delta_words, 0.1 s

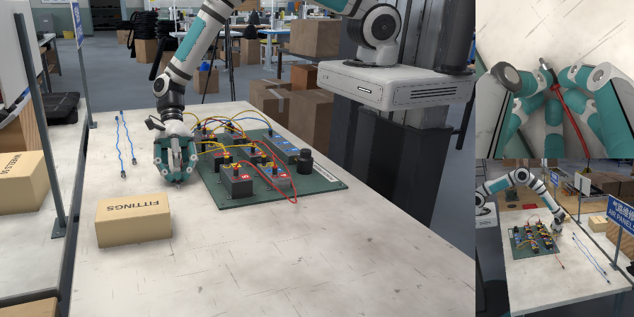R -157 416 871, 14 77 -62, -16 64 75, 17, tips 0 -17 147, 18 -6 147, 10 13 146, -10 13 146, -18 -6 147. Base. Camera 437, 0 39 92, 100 0 0

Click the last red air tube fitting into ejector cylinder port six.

R down 3 away 2 tipaway 0 close 7t500505500i495502500m498498501r502498500l505502500 B500500500
